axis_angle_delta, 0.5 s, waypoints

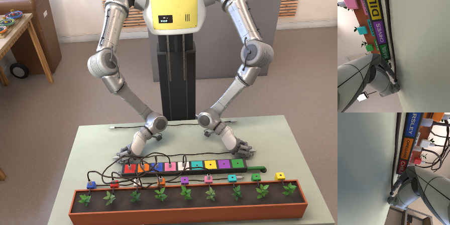R 620 -283 10, -3 -89 -46, 100 -4 1, 9, tips 16 32 134, 16 68 135, 7 47 80, -11 43 71. L 619 296 10, 0 89 -46, -100 0 0, 9, tips 16 -33 134, 16 -68 135, 7 -47 80, -11 -44 71. Base. Camera 1483 -14 995, -76 -3 -65, 1 100 -6

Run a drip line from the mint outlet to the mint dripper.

right position: -0.1 0.0 -0.6; rotation: 0.78 0.59 0.18 0.6; gripper: 0.0; thumb: 0.2 2.2 -0.7; index: 0.3 -2.0 -0.7; middle: 0.0 0.0 -0.6; ring: 0.0 0.0 -0.5
left position: 0.0 0.0 -0.5; rotation: -0.73 0.65 -0.19 0.6; gripper: 0.0; thumb: 0.1 -0.6 0.0; index: 0.1 0.7 0.1; middle: 0.0 0.0 0.0; ring: 0.0 0.0 0.0
base: 0.0 0.0 0.0
